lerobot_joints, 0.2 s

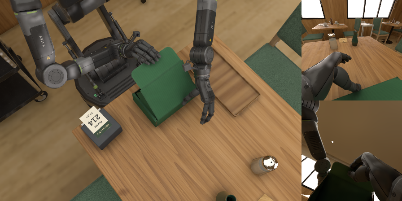R joints 40 21 -100 97 -94 -88 112, 410 29 947, 97 26 2, -2 1 100, 0, tips 16 43 124, 20 56 126, 4 55 125, -13 54 122, -28 56 110. L joints 73 24 -101 66 45 -14 89, 638 28 837, 10 -62 -78, -99 -2 -11, 92, tips 15 1 124, 21 -106 124, 4 -106 125, -12 -107 122, -28 -104 102. Torso joints 311. Base. Camera 808 -312 1891, -28 21 -94, 63 78 -1
{"right_j1.pos": 40.3, "right_j2.pos": 20.8, "right_j3.pos": -100.0, "right_j4.pos": 96.7, "right_j5.pos": -94.3, "right_j6.pos": -88.3, "right_j7.pos": 112.5, "right_grip.pos": 0, "right_thumb_x.pos": 15.8, "right_thumb_y.pos": 43.1, "right_thumb_z.pos": 123.7, "right_index_x.pos": 20.4, "right_index_y.pos": 56.1, "right_index_z.pos": 125.8, "right_middle_x.pos": 4.0, "right_middle_y.pos": 55.3, "right_middle_z.pos": 125.2, "right_ring_x.pos": -12.8, "right_ring_y.pos": 54.2, "right_ring_z.pos": 122.4, "right_little_x.pos": -27.7, "right_little_y.pos": 56.1, "right_little_z.pos": 109.9, "left_j1.pos": 73.4, "left_j2.pos": 24.4, "left_j3.pos": -101.0, "left_j4.pos": 66.3, "left_j5.pos": 44.8, "left_j6.pos": -13.5, "left_j7.pos": 89.1, "left_grip.pos": 96, "left_thumb_x.pos": 15.3, "left_thumb_y.pos": 0.6, "left_thumb_z.pos": 124.5, "left_index_x.pos": 21.0, "left_index_y.pos": -106.1, "left_index_z.pos": 124.0, "left_middle_x.pos": 4.0, "left_middle_y.pos": -106.4, "left_middle_z.pos": 125.1, "left_ring_x.pos": -12.3, "left_ring_y.pos": -106.7, "left_ring_z.pos": 121.7, "left_little_x.pos": -28.0, "left_little_y.pos": -104.2, "left_little_z.pos": 102.3, "t1.pos": 310.8, "forward.pos": 0.0, "left.pos": 0.0, "turn_left.pos": 0.0}

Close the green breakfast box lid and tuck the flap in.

{"right_j1.pos": 39.6, "right_j2.pos": 16.7, "right_j3.pos": -100.8, "right_j4.pos": 82.4, "right_j5.pos": -101.2, "right_j6.pos": -93.6, "right_j7.pos": 120.6, "right_grip.pos": 0, "right_thumb_x.pos": 16.6, "right_thumb_y.pos": 60.9, "right_thumb_z.pos": 116.2, "right_index_x.pos": 20.3, "right_index_y.pos": 43.1, "right_index_z.pos": 120.8, "right_middle_x.pos": 4.2, "right_middle_y.pos": 49.6, "right_middle_z.pos": 123.0, "right_ring_x.pos": -12.3, "right_ring_y.pos": 49.5, "right_ring_z.pos": 120.7, "right_little_x.pos": -27.7, "right_little_y.pos": 52.0, "right_little_z.pos": 109.6, "left_j1.pos": 73.2, "left_j2.pos": 24.6, "left_j3.pos": -100.9, "left_j4.pos": 66.9, "left_j5.pos": 44.5, "left_j6.pos": -13.8, "left_j7.pos": 89.1, "left_grip.pos": 100, "left_thumb_x.pos": 16.4, "left_thumb_y.pos": 10.2, "left_thumb_z.pos": 122.5, "left_index_x.pos": 21.0, "left_index_y.pos": -106.2, "left_index_z.pos": 124.0, "left_middle_x.pos": 4.1, "left_middle_y.pos": -106.4, "left_middle_z.pos": 124.8, "left_ring_x.pos": -12.3, "left_ring_y.pos": -106.7, "left_ring_z.pos": 121.7, "left_little_x.pos": -28.6, "left_little_y.pos": -104.1, "left_little_z.pos": 101.9, "t1.pos": 310.5, "forward.pos": -0.1, "left.pos": 0.1, "turn_left.pos": 0.0}
